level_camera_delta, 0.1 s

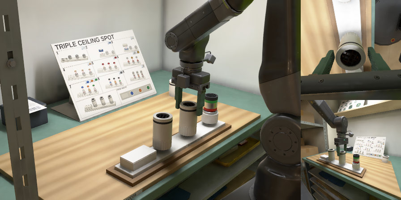R 125 442 1084, 0 100 0, 73 0 -69, 70. Base. Camera 574, 1 36 93, 100 -1 0

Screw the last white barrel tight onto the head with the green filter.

R500495500 B500500500
